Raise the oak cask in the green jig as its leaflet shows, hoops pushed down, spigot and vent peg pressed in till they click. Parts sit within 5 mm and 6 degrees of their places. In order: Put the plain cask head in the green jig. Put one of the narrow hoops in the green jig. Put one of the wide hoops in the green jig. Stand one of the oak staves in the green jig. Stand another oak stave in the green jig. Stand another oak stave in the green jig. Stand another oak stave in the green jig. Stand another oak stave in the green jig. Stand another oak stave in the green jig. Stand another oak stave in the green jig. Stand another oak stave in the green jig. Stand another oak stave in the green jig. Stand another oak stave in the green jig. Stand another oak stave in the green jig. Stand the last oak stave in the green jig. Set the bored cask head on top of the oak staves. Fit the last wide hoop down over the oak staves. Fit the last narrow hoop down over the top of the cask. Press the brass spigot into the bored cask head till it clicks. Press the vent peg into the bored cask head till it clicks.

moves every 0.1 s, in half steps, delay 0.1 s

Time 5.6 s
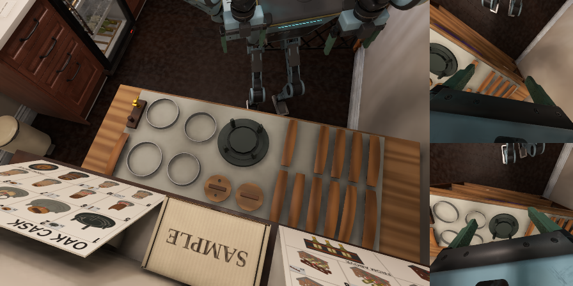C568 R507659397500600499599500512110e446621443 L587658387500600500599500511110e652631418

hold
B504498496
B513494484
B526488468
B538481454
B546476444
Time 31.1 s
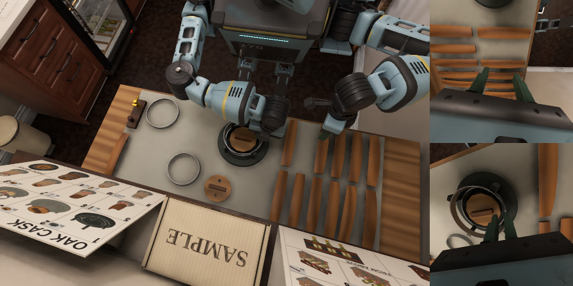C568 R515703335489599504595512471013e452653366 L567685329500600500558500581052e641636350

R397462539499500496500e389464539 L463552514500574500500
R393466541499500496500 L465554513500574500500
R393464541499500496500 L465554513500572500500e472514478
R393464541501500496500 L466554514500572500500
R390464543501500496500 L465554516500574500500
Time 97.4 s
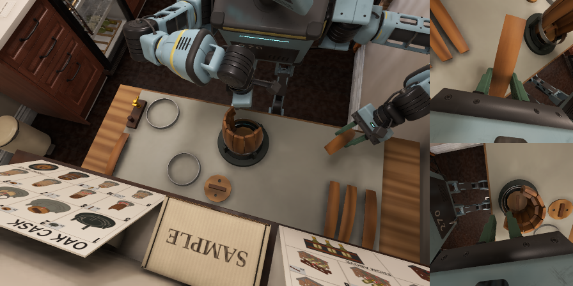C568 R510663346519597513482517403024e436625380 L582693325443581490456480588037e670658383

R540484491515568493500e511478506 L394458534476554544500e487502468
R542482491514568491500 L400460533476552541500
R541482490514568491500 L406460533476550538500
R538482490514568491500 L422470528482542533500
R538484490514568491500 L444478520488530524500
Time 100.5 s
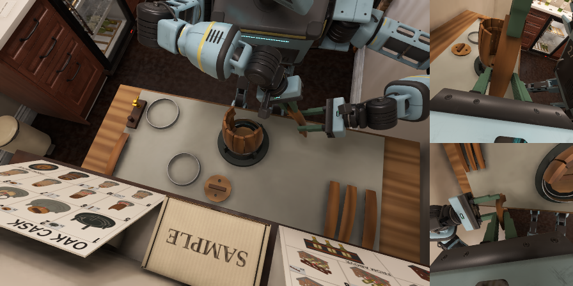C568 R541663337547588491414548517013e449614380 L549679336413547517520500598051e662662368

hold
R497500500499498501500 L503498500
R477500503497492503500 L520490497
R456498507497484506500 L539484488501498499500
R442498508496466513500 L558490467506488491497
R436498505493446521500 L570502440511474480500
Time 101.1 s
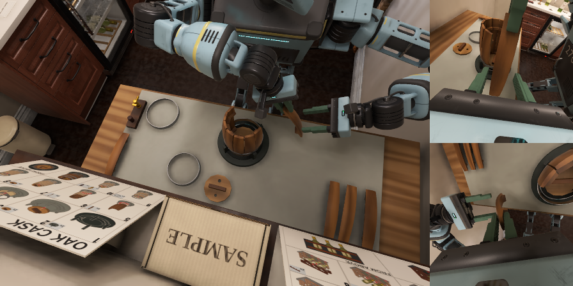C568 R534662338544590494411544508013e444616381 L555677334414548516518499598053e664661372

R435500501492436526500 L573524417518462470500
R432500498490432527500 L567544403521452464500
R431498499490432527500 L564552398524448462500e487492476
R431496499490432527500 L564552398524448459500
R439498505490430524500e499494504 L564552400524448459500
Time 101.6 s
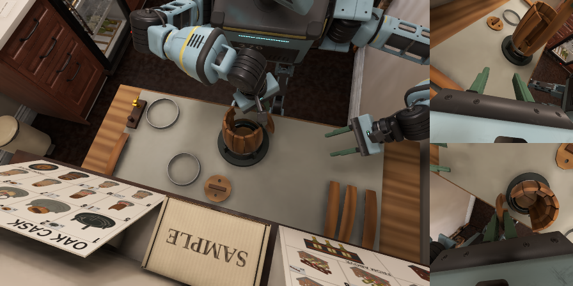C568 R516662338520598506416520450013e443618380 L574686310429571495475481595051e662659369

R453498513490430521500e496492507 L566554402522448460500
R480498528490430516500e496492507 L567550403522448460500
R500498542490428510500 L567550403524446459500
R506500551492426506500 L568550405524446459500
R499500552494428503500 L566548407522448460500
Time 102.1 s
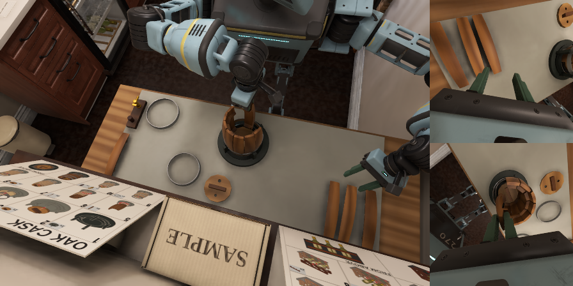C568 R508662344502600503458503409013e442617381 L590699287461591488431480570051e653659357

R482500547499434501500 L560544416521454462500
R466500537500440500500 L552538427519460466500
R463500526501452499500 L540530442514466472500
R470498519501466499500e470508513 L529520459508476480500
R483498511500480500500 L518512476504486487500
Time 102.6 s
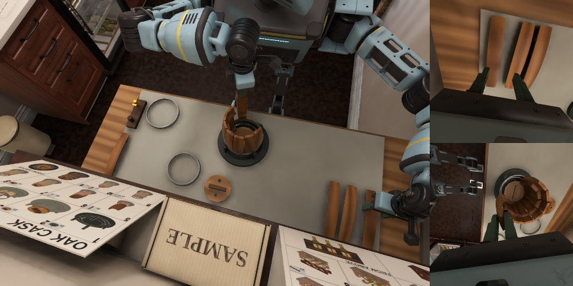C568 R503662355500600500515500401013e433621384 L606709266494600498406495533051e632658340

hold
R500500500
hold
hold
R500514489503504500500 L500524497500502500500
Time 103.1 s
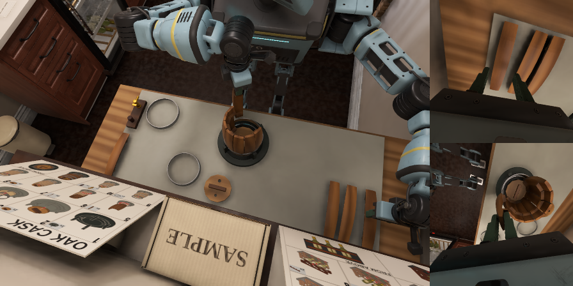C568 R501662357500600500524500403013e431621385 L608711263500600500404500527051e627658338

R501528479504506501500 L501546499500504500500
R503544480503506503500 L501556499
R501552490 L501552499500502500500
R500554497 L500544500
R499550499 L500536500
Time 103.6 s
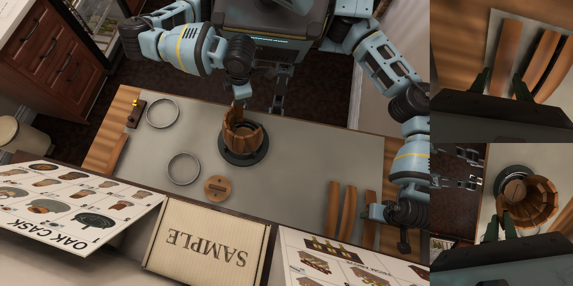C568 R501673353498600502520502402013e431627381 L608724262500600500404500529051e625664337

R500542497 L500522500
R500532497500498500500
R497524497500494500500e496508499
R497516497500492500500e497504500
R499508499500494500500
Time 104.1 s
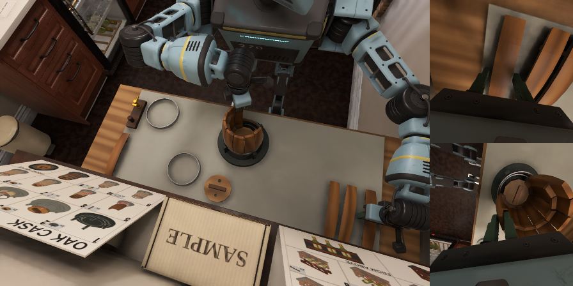C568 R501682352498600502523502403013e431630380 L608726262500600500404500529051e625665337

hold
hold
hold
R500500500500500500511 L500500500500500500460
L500500500500500500460
L500500500500500500460
